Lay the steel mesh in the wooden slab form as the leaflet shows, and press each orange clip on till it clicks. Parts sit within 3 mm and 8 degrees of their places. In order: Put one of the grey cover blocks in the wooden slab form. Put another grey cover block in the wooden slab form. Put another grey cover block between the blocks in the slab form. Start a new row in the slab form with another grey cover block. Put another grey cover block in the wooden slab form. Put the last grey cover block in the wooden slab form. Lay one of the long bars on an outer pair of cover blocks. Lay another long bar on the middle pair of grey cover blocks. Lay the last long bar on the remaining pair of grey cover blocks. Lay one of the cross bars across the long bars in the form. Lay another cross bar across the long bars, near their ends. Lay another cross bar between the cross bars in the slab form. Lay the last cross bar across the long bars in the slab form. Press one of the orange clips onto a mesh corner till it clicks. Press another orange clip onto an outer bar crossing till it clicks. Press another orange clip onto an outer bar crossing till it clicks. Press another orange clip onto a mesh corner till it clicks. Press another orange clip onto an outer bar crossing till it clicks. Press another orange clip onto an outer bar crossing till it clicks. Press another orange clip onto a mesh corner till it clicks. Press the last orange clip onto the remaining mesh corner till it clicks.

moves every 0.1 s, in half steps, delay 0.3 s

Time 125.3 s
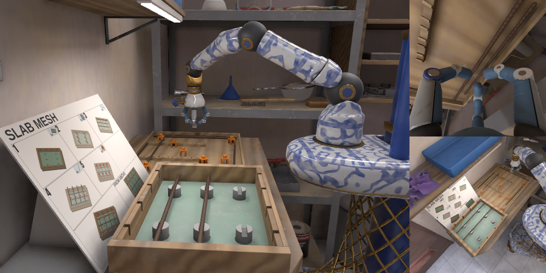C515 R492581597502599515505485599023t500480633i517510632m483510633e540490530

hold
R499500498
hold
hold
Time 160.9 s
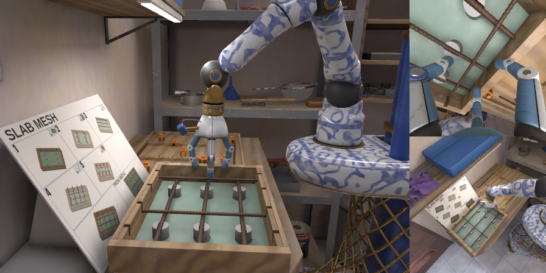C515 R505574464496600501497499600078t500446646i538522647m462520646e574462470

R549496603502428496500
R550498605502428496500
R550500605502428496500
R548500605502428496500
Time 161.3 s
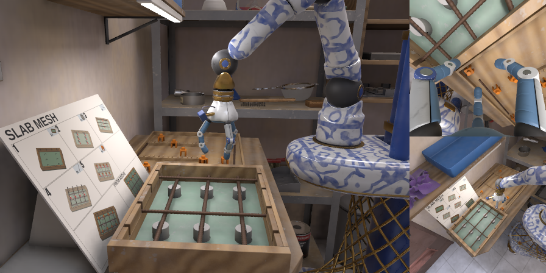C515 R515570485497600500454498589072t500456647i538522647m461523647e579454485

R549502606502426496500
R549506603501428497500
R546516598501434497500
R541528590501444497500
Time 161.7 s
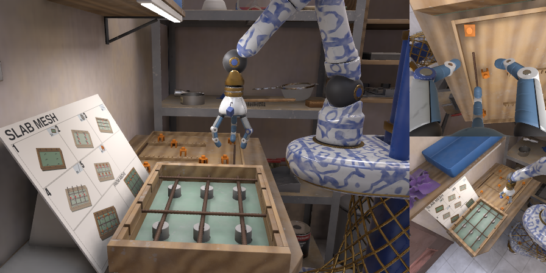C515 R525570506499600501416499554072t500456647i538522647m462522647e583449498

R532546572501464497500
R525560553501484497500
R516560530502494499500
R507550515
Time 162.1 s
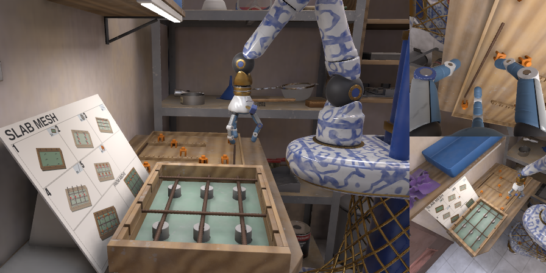C515 R535574525500600500401500513072t500456647i538522647m462522647e581450505

R503530505
hold
hold
hold
